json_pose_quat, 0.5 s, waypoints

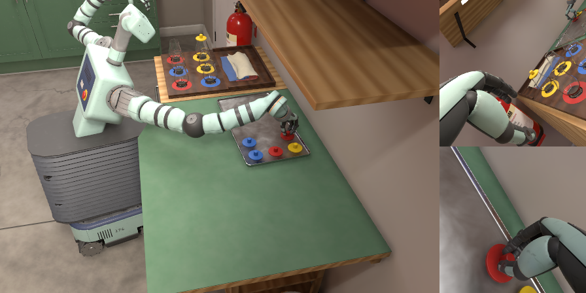R 698 -554 31, 0 0 -100, 99 17 0, 9, tips 13 27 104, 18 48 105, 4 50 105. L 396 387 222, 34 -25 -91, -73 53 -42, 52, tips 13 -7 105, 18 -71 106, 4 -72 106. Base. Camera 3 -1502 943, 30 70 -65, 92 -40 0
{"right": {"position": [0.698, -0.554, 0.031], "rotation": [0.001, 0.644, 0.765, 0.001], "gripper": 0.009, "thumb": [0.013, 0.027, 0.104], "index": [0.018, 0.048, 0.105], "middle": [0.004, 0.050, 0.105]}, "left": {"position": [0.396, 0.387, 0.222], "rotation": [0.099, -0.442, 0.870, -0.193], "gripper": 0.052, "thumb": [0.013, -0.007, 0.105], "index": [0.018, -0.071, 0.106], "middle": [0.004, -0.072, 0.106]}, "base": [0.000, 0.000, 0.000]}

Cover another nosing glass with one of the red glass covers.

{"right": {"position": [0.695, -0.544, 0.071], "gripper": 0.000, "thumb": [0.014, 0.034, 0.102], "index": [0.018, 0.043, 0.103], "middle": [0.004, 0.047, 0.104]}, "left": {"rotation": [0.098, -0.442, 0.870, -0.193], "index": [0.018, -0.072, 0.106]}}
